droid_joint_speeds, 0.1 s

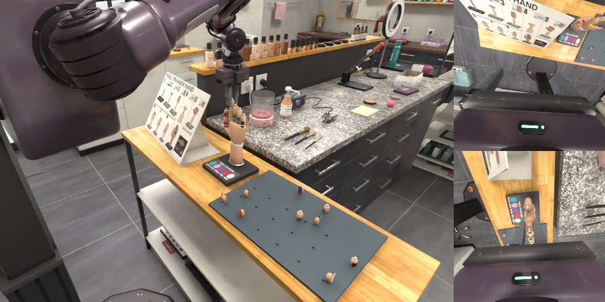R joints 110 -4 -124 59 -69 34 72, 580 8 1105, 0 1 -100, 99 -14 0, 16. L joints 154 40 -136 108 -79 43 143, 442 246 1278, 0 0 -100, 0 -100 0, 110. Torso joints 859. Base. Camera -81 -623 1437, 61 61 -51, 71 -71 1

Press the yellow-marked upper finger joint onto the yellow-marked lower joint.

[0.03, -0.04, -0.01, -0.06, -0.04, 0.07, -0.03, 1.00, 0.00, -0.01, 0.00, 0.00, 0.00, 0.00, 0.00, 0.00, 0.000, 0.000, 0.000, 0.00]
